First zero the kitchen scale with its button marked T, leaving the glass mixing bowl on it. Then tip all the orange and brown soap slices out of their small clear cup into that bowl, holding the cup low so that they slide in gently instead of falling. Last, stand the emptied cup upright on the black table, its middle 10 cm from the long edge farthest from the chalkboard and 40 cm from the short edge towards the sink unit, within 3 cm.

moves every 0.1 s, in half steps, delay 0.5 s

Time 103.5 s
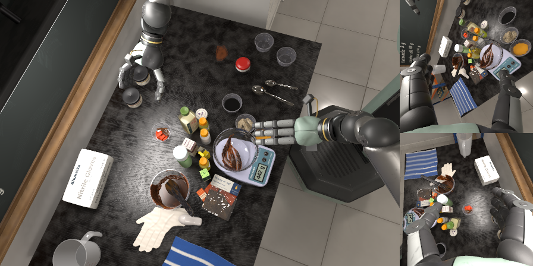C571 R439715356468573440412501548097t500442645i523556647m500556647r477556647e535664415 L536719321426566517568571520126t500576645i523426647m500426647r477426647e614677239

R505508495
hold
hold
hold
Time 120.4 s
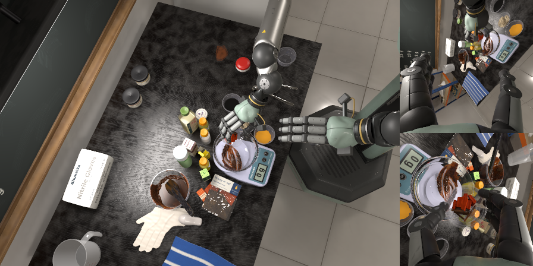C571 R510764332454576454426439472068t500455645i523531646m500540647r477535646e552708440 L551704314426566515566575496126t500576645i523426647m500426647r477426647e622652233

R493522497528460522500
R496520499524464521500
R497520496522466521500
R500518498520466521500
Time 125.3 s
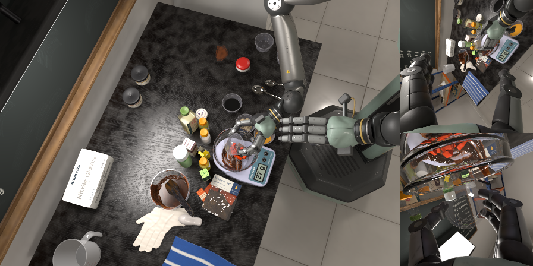C571 R514768328423536447544470415068t500455645i523531646m500540647r477535646e548705433 L551704314426566515566575496126t500576645i523426647m500426647r477426647e622652233

R541496540464540453500e539512553
R541500540464542455500e539518544
R541502540465546457500e538522536
R541504540465548457500e537524531
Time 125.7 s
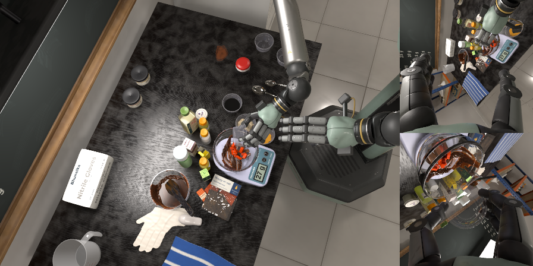C571 R521762336430554453505438422068t500455645i523531646m500540647r477535646e552702448 L551704314426566515566575496126t500576645i523426647m500426647r477426647e622652233

R541504540465548459500e537522527
R541506542466548463500e534516525
R541510542464552465500
R541512540464552467500
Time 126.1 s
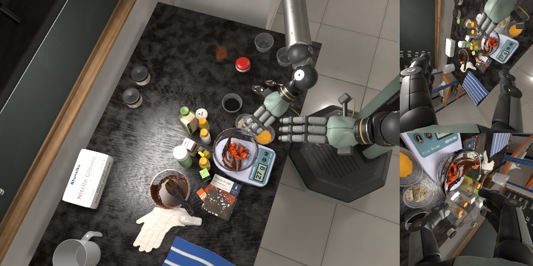C571 R529761344438565457460426446068t500455645i523531646m500540647r477535646e561705459 L551704314426566515566575496126t500576645i523426647m500426647r477426647e622652233

R541516540463554469500
R539522538463552471500
R536530535463550473500
R533534529462550478500
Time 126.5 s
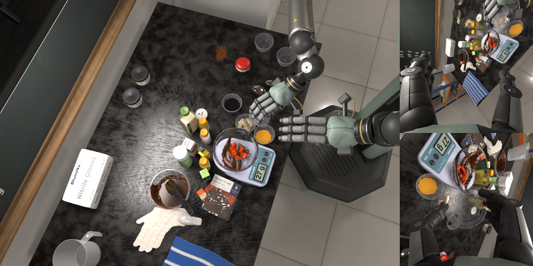C571 R537763354444573461426435486068t500455645i523531646m500540647r477535646e569708465 L551704314426566515566575496126t500576645i523426647m500426647r477426647e622652233

R527540528462550480500
R522546525462550478500
R517556520462548480500
R514566514469540485500e529532491
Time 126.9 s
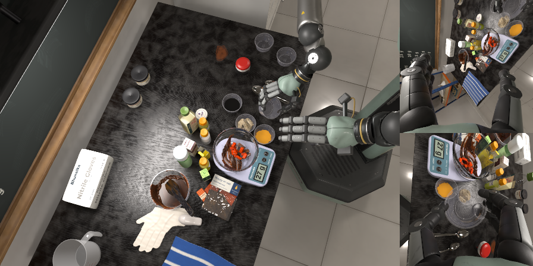C571 R546768363447576462417461539068t500455645i523531646m500540647r477535646e577707474 L551703314426566515566575496126t500576645i523426647m500426647r477426647e622652233

R509578509480526491500e522534484
R504582501e515534481
R504570499
R502546500500500500500
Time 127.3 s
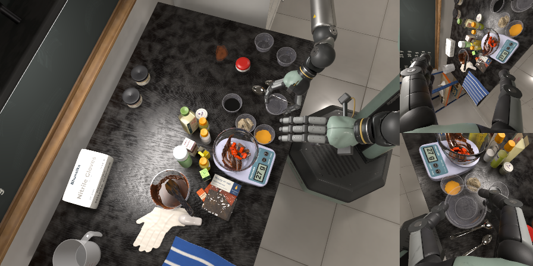C571 R551776368445574462431486571068t500455645i523531646m500540647r477535646e585711476 L551703314426566515566575496126t500576645i523426647m500426647r477426647e622652233

R502526502
R502514502
hold
hold
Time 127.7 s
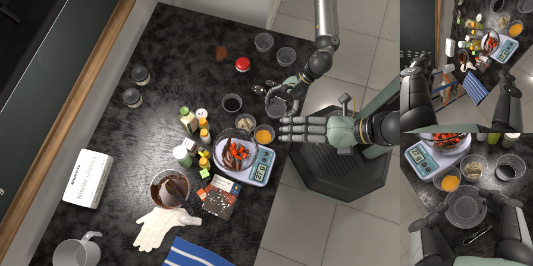C571 R552793369444573461443500582068t500455645i523531646m500540647r477535646e589718472 L551704314426566515566575496126t500576645i523426647m500426647r477426647e622652233

hold
R502500500
R502502500
R502504500
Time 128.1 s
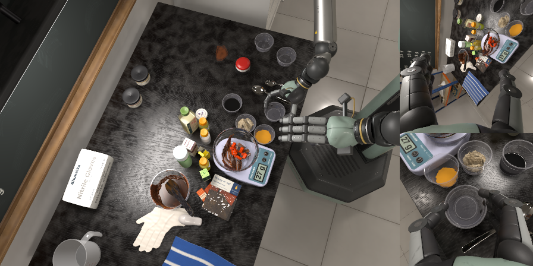C571 R552799369444573461443500582068t500455645i523531646m500540647r477535646e590719472 L551704314426566515566575496126t500576645i523426647m500426647r477426647e622652233

R502504500
R502506500
R502506500
R502498500
hold
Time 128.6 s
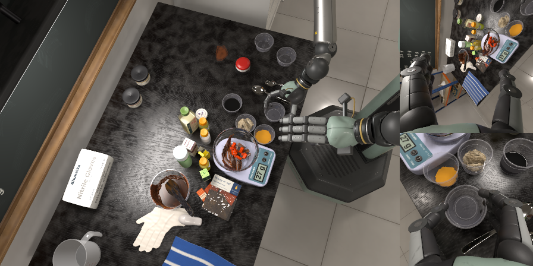C571 R552800369444573461443500582068t500455645i523531646m500540647r477535646e590719471 L551704314426566515566575496126t500576645i523426647m500426647r477426647e622652233

hold
hold
hold
hold
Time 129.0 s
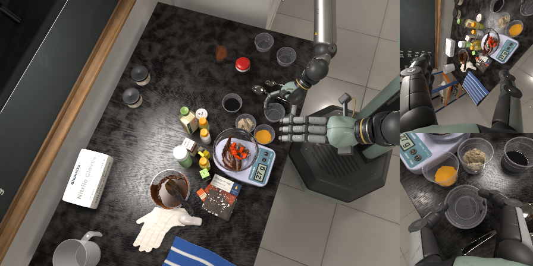C571 R552800369444573461443500582067t500455645i523531646m500540647r477535646e590720471 L551703314426566515566575496126t500576645i523426647m500426647r477426647e622652233

Rt500506500m500493499r500497500
Rt500501500m500498500r500499500
Rt500499500m500501500r500501500
Ri500501500
Rt500499500i500502500m500501500r500501500
Rt500499500m500501500r500501500
Rt500496500i500505500m500503500r500504500
Rt500492500i500511500m500508500r500512500
Rt500490500i500517500m500510500r500515500
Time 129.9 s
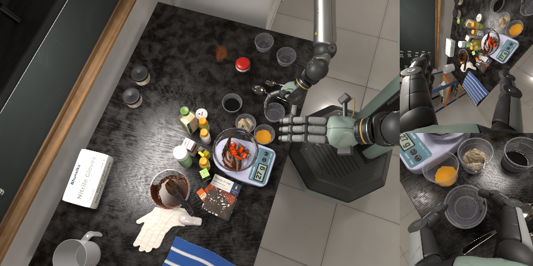C571 R552800369444573461443500582072t500453645i523531646m500542647r477537646e590720471 L551704314426566515566575496126t500576645i523426647m500426647r477426647e622652233

Rt500490500i500519500m500510500r500514500
Rt500494500i500514500
Rt500498500m500503500
Rt500501500
Rt500502500
hold
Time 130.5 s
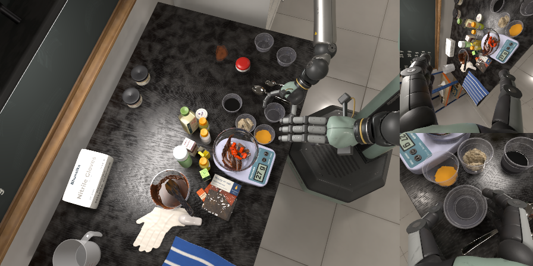C571 R552800369444573461443500582087t500446645i523544646m500550647r477548647e590720471 L551704314426566515566575496126t500576645i523426647m500426647r477426647e622652233

hold
R504496499
R504490501
R507482503
R509470505
R513456508
R515440508
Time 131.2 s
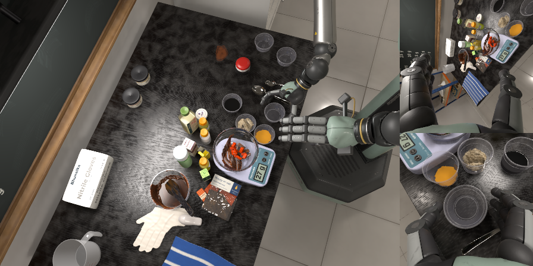C571 R552800369444573461443500582093t500444645i523554646m500554647r477554646e590720471 L551704314426566515566575496126t500576645i523426647m500426647r477426647e622652233

R515430508
R513432506
R511444504
R507462503
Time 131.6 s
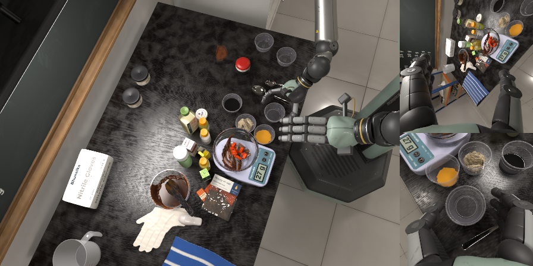C571 R553795370444573461443500582093t500444645i523554646m500554647r477554646e590717474 L551704314426566515566575496126t500576645i523426647m500426647r477426647e622652233

R504478501
R504488501
hold
hold
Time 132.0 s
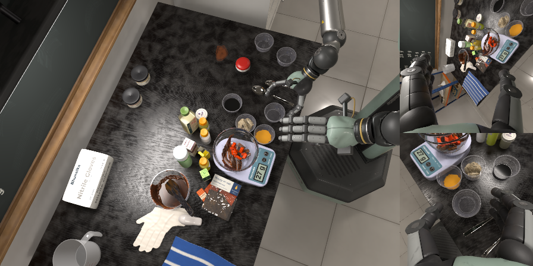C571 R556781372444573461443500582093t500444645i523554646m500554647r477554646e590712478 L551704314426566515566575496126t500576645i523426647m500426647r477426647e622652233

hold
hold
hold
hold
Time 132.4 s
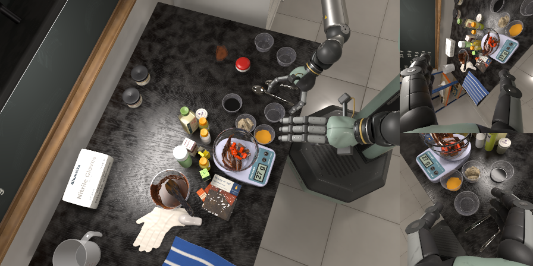C571 R556777372444573461443500582093t500444645i523554646m500554647r477554646e590711478 L551704314426566515566575496126t500576645i523426647m500426647r477426647e622652233

hold
hold
hold
hold
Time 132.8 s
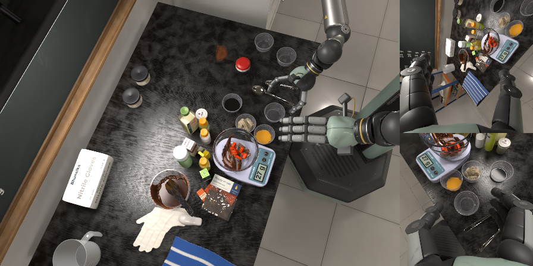C571 R556777372444573461443500582093t500444645i523554646m500554647r477554646e590711478 L551704314426566515566575496126t500576645i523426647m500426647r477426647e622652233

hold
hold
hold
hold
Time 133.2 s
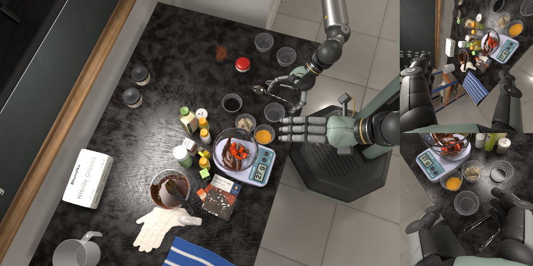C571 R556777372444573461443500582093t500444645i523554646m500554647r477554646e590711478 L551704314426566515566575496126t500576645i523426647m500426647r477426647e622652233

done
